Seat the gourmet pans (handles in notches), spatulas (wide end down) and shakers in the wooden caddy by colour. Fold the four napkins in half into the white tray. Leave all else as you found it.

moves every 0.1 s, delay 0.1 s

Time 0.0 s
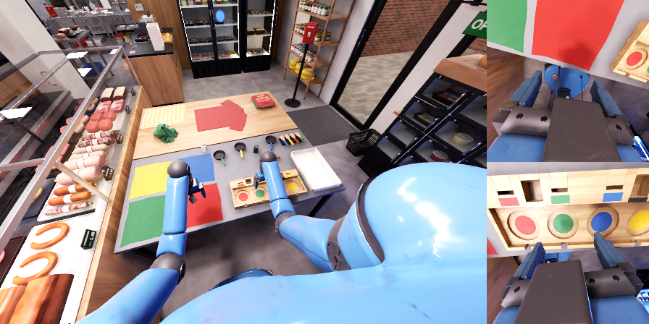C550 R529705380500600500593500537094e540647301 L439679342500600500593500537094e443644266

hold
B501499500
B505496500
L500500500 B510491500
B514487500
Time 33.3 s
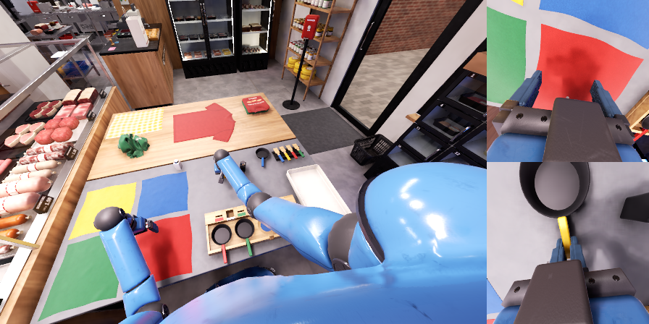C550 R471702393497598521599500514013e515634314 L392686304497600508593500537094e437653237

R502470492502499500500
R504464487503500500500
R509470478503500500500
R515481470502499500500
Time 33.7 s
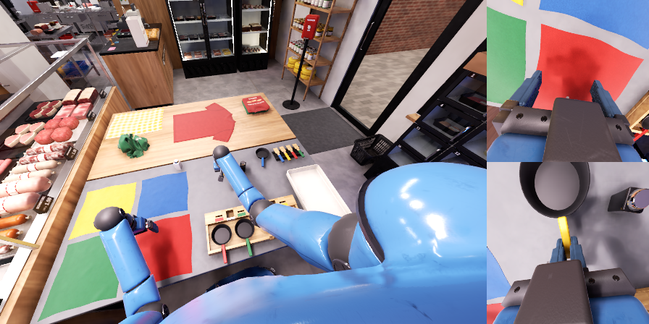C550 R472688389496597524599500515013e517638309 L392686304497600508593500537094e437653237

R519490465502499500500
R522496462502499500500
R523498460502499500500
R523498459502499500500
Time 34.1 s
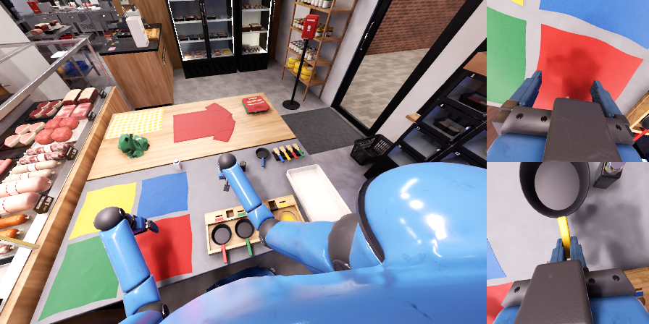C550 R481684373495596527599500517013e525647295 L392686304497600508593500537094e437653237

R523498459502498500500
R522499459502498500500
R522499459502499500500
R523499459501499500500
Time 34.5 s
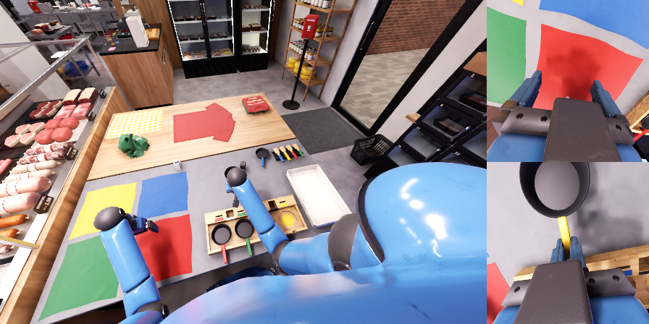C550 R491683355494595530598500519013e536653278 L392686304497600508593500537094e437653237

R523500459
R522500459499499500500
R521500459498499500500
R521500458498499499500
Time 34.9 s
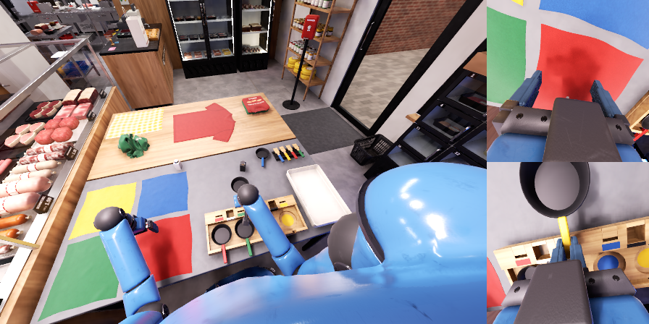C550 R501683337493595530598500520013e548655261 L392686304497600508593500537094e437653237

R522501458498499499500
R522501458498499499500
R521500458497498500500
R521500459497498500500
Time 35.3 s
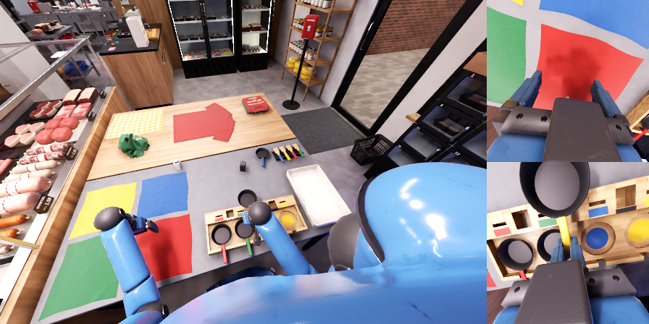C550 R511683319494596527598500522013e561652246 L392686304497600508593500537094e437653237

R519500463
R517500468499500499500
R512500477
R507500486499499500500
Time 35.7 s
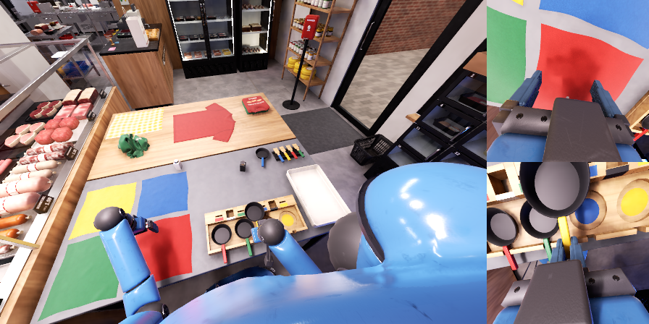C550 R519683304494597525597500523013e574644233 L392686304497600508593500537094e437653237

R503500494
R501500498
hold
hold
hold
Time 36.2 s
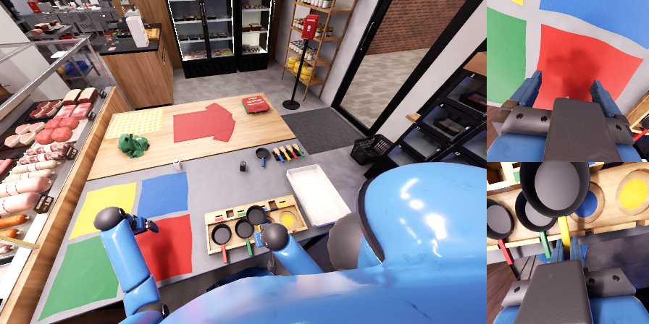C550 R520684301494597524597500524013e578642231 L392686304497600508593500537094e437653237

B498495500
B496485500
B494473500
B492465500
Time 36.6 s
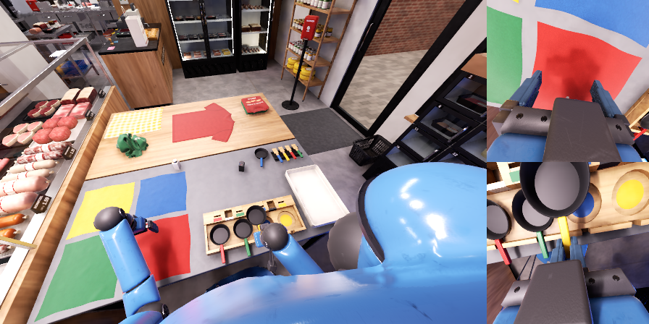C550 R521683301495597524597499524013e579642231 L393686304497600508593500537094e438653237

B490458500
B490455500
B490455500
B491459500
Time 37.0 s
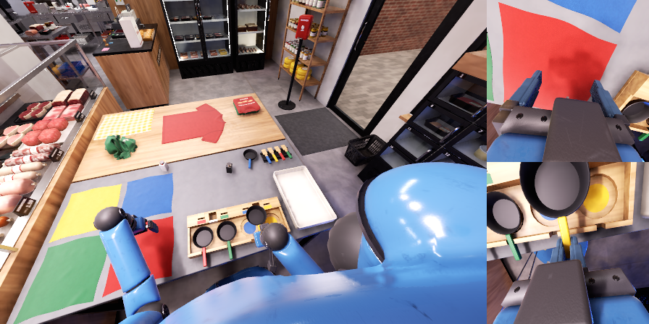C550 R520684301494597524597500524013e575642230 L392685304496600508593500537094e433653237

B492464501
B494472501
B495481500
B498491499
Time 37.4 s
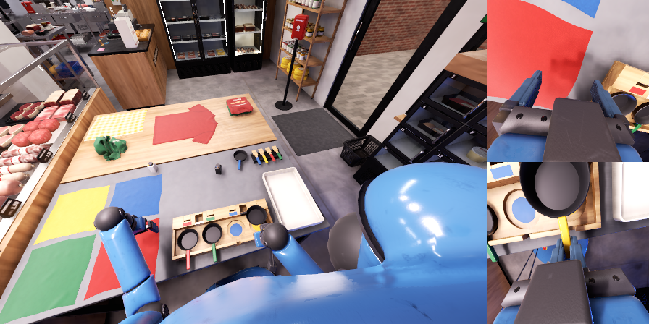C550 R519684301494597524597500524013e576642230 L392685304496600508593501537094e435653237

hold
hold
hold
hold
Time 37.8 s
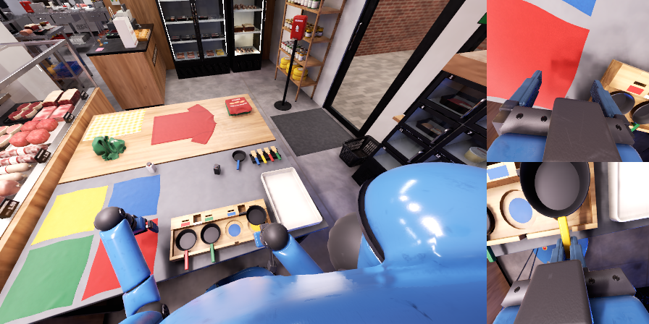C550 R520684301494597524597500524013e579642231 L392686304497600508593500537094e438653237

hold
B500500500
R501501499
R500503498
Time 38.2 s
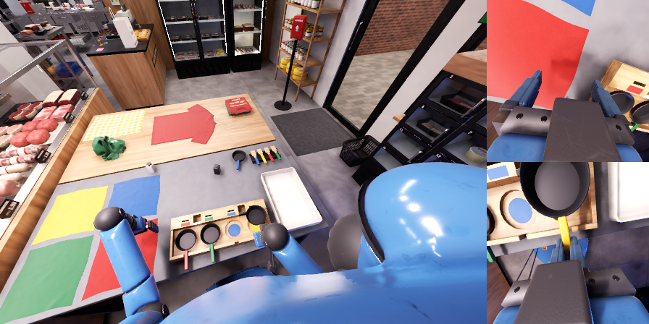C550 R520684301494597524597500524013e578642231 L392685304496600508593500537094e436653237

R500505498
R501505498499500500500
R502505498
R502505498
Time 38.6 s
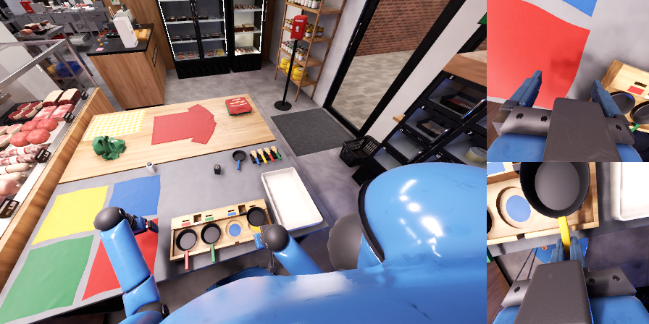C550 R521686300494597523597500524013e579641230 L392686304497600508593500537094e437653237

R502505498
R502504498
R501504498499500500500
R501505498
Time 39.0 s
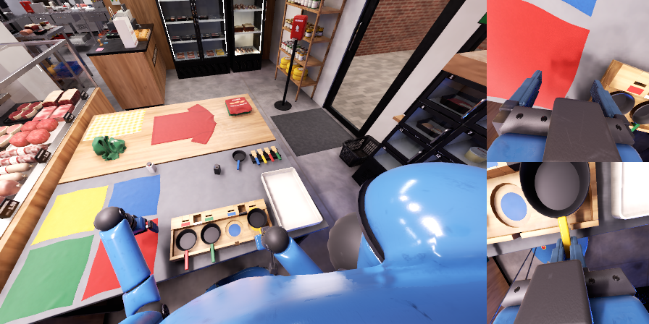C550 R521688299494597522597500524013e580640229 L392686304497600508593500537094e437653237

R501505498
R502505498500501500500
R501504499
R500504499500500500500
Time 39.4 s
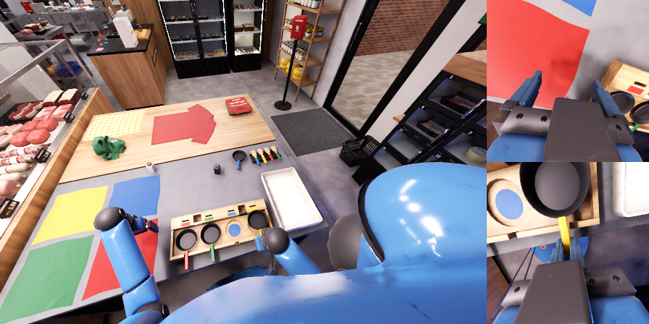C550 R522691298494598521597500523013e580640228 L392686304497600508593500537094e437653237

R500505499
R501506499
R501505499
R500505500500500500500
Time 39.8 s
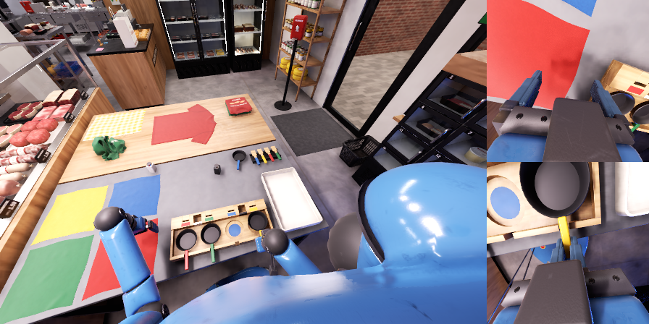C550 R522693298494598521597500524013e580640228 L392686304497600508593500537094e437653237

R500505500
R500505500
R500505500
R500505500
